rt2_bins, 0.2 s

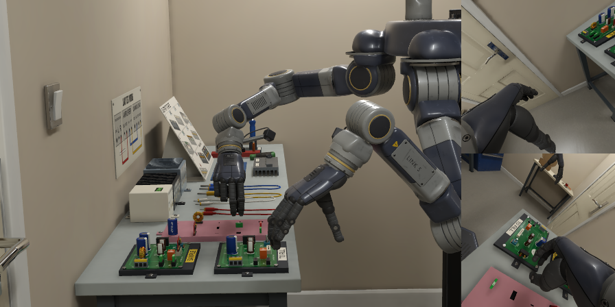R 459 -91 890, -1 1 -100, 16 99 1, 20, tips 15 29 124, 24 64 125, 6 64 125, -10 40 66, -21 39 60. L 401 430 956, 0 0 -100, -100 0 0, 96, tips 15 12 123, 21 -106 124, 4 -106 125, -13 -107 122, -28 -104 102. Base. Camera 692 1740 1339, -12 -98 -17, -99 13 -3

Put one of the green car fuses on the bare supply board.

0 122 90 124 127 126 126 203 128 128 128 128 128 128 128 128 128 128 128 128 128 128 128 128 128 128 128 128 128 0 128 128 128 128 128 128 128 128 128 128 128 128 128 128 128 128 128 128
